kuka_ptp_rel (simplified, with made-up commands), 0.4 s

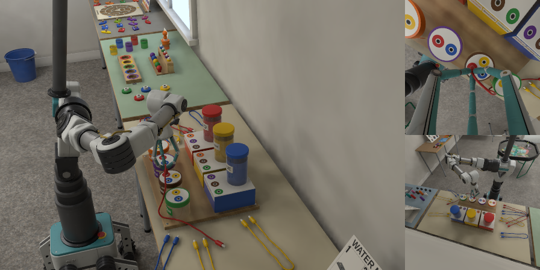R joints -33 110 53 128 -75 87 -42, 394 -261 142, 0 0 -100, 7 -100 0, 6, tips 0 -11 197, 8 4 197, -8 4 197. Torso joints 203. Base. Camera 162 -1726 1224, 22 81 -54, 96 -28 -3

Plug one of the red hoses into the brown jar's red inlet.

PTP_REL {A1 -0.02, A2 -0.06, A3 -0.06, A4 0.04, A5 -0.07, A6 -0.04, A7 -0.01}
GRIP(0.0)
SET_thumb({thumb_x 0.0, thumb_y -1.7, thumb_z 2.2})
SET_index({index_x 2.4, index_y 1.6, index_z 2.8})
SET_middle({middle_x -2.9, middle_y 1.9, middle_z 2.9})
SET_base({forward -0.1, left 0.5, turn_left -0.02})
